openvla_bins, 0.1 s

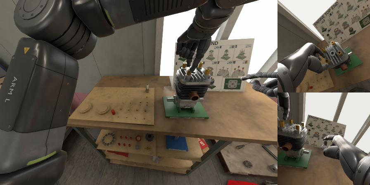R 376 8 308, -25 35 90, 27 -87 42, 0, tips 33 78 94, 29 110 121, 5 40 64, -10 38 59, -22 37 55. L 185 -96 331, 8 77 63, -12 64 -76, 13, tips 15 -27 124, 15 -67 126, 6 -44 74, -10 -40 66, -22 -39 59. Base. Head 25 30. Camera 410, -8 -77 -64

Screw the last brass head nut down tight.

128 128 128 128 128 128 0 128 128 128 128 128 128 128 128 128 128 128 128 128 128 128 128 128 128 126 114 116 36 128 128 128 128 128 128 128 128 128 128 128 128 128 128 128 128 128 128 128 128
